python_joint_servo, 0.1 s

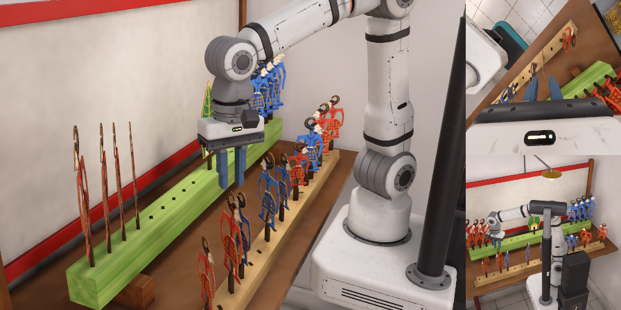R joints -59 4 107 0 69 -84, 277 363 1093, -1 0 -100, 60 80 0, 22. Torso joints 447. Base. Camera -90 1073 1468, 42 -82 -38, -89 -46 0
arm.servo_j([-1.029, 0.067, 1.871, 0.008, 1.207, -1.473])
arm.gripper.move(0.022)
torso.move(0.447)
base.move(0.000, 0.000, 0.000)

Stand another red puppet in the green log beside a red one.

arm.servo_j([-1.027, 0.084, 1.912, 0.008, 1.150, -1.476])
